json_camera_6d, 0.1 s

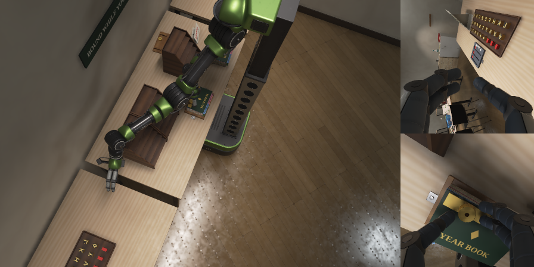R -50 -201 1821, -8 33 94, -26 -92 30, 34, tips 0 -26 145, 12 25 147, -12 25 147. L -411 250 1396, -15 99 2, -8 -3 100, 18, tips 0 18 146, 12 -17 147, -12 -17 147. Base. Camera 1723, 7 -35 -94
{"right": {"position": [-0.050, -0.201, 1.821], "rotation": [-0.962, 0.224, -0.159, -0.263, -0.916, 0.302], "gripper": 0.034, "thumb": [0.000, -0.026, 0.145], "index": [0.012, 0.025, 0.147], "middle": [-0.012, 0.025, 0.147]}, "left": {"position": [-0.411, 0.250, 1.396], "rotation": [-0.986, -0.144, -0.081, -0.077, -0.032, 0.996], "gripper": 0.018, "thumb": [0.000, 0.018, 0.146], "index": [0.012, -0.017, 0.147], "middle": [-0.012, -0.017, 0.147]}, "base": [0.000, 0.000, 0.000]}

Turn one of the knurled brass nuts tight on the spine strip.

{"right": {"position": [-0.050, -0.199, 1.820], "rotation": [-0.612, 0.724, -0.319, -0.787, -0.597, 0.153], "gripper": 0.034, "thumb": [0.000, -0.026, 0.145], "index": [0.012, 0.025, 0.147], "middle": [-0.012, 0.024, 0.146]}, "left": {"position": [-0.411, 0.251, 1.396], "rotation": [-0.986, -0.144, -0.081, -0.078, -0.032, 0.996], "gripper": 0.018, "thumb": [0.000, 0.018, 0.146], "index": [0.012, -0.017, 0.147], "middle": [-0.012, -0.017, 0.147]}, "base": [0.000, 0.000, 0.000]}
